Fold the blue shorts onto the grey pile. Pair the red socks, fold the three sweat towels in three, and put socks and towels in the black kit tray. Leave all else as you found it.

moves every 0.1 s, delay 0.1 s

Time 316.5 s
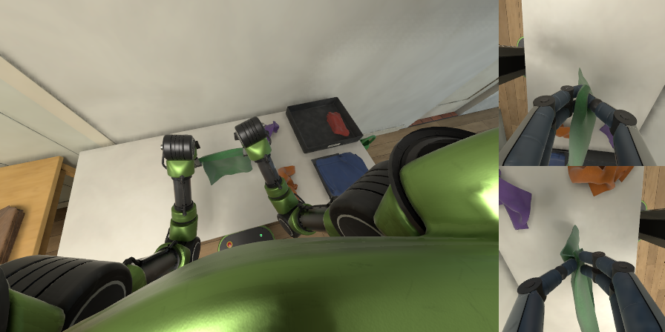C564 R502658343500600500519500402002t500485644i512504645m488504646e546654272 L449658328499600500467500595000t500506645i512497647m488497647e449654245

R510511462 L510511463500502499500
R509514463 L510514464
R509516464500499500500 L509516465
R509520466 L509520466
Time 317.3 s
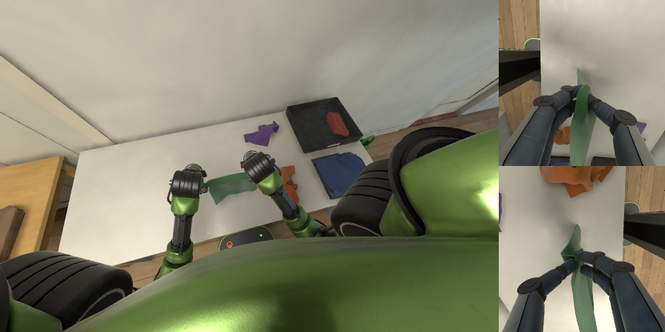C564 R507671320500600500521500402002t500485644i512504645m488504646e565654250 L455671306500600500469500595000t500506645i512497647m488497647e445654216

R496531514 L496530515500500500500
R493527525 L493527525
R493525530 L492525530
R493525530500500500500 L492525530500500500500
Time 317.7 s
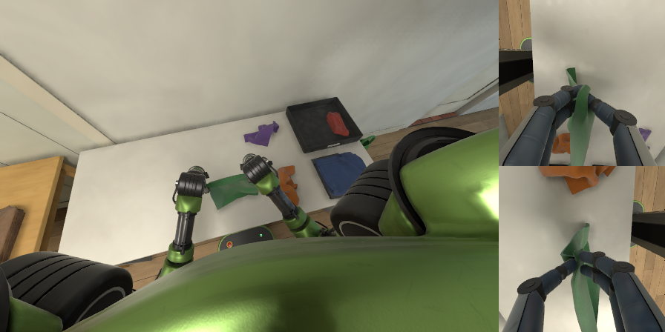C564 R506681325500600500521500402002t500485644i512504645m488504646e566654248 L453681311500600500469500595000t500506645i512497647m488497647e445654214

R493525529 L492525529
R493525528500500500500 L492525528500500500500
R493525528499500500500i500486493 L493525528499500500500
R493525528 L493525528
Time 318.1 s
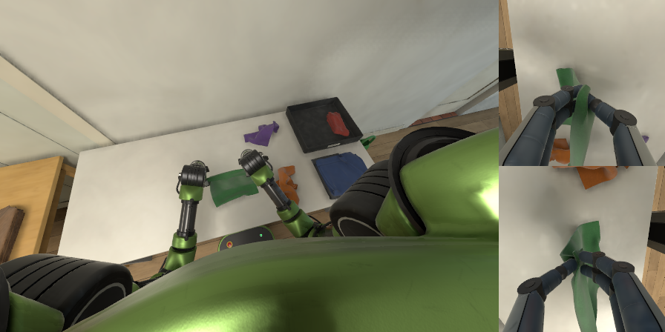C564 R503691336500600499521499402002t500485644i512504645m488504646e560655253 L451691322500600499469501595000t500506645i512497647m488497647e447655221

R493525529498500499500 L492525528499500499500
R493525529498500499500 L492525528498500499500
R492524529498500499500 L492525529498500499500
R492524529498501500500 L492524529498500499500
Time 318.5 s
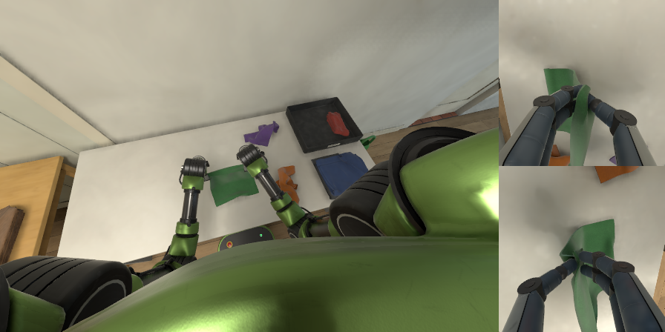C564 R500700346501600496521496402002t500485644i512504645m488504646e554655260 L448700332501600496470504595000t500506645i512497647m488497647e448655231

R493524529498501500500 L492524529498500499500
R493524529497500499500 L492524529497500499500
R493524529497500499500 L492524529497500499500
R492524530496500499500 L492524529496500499500
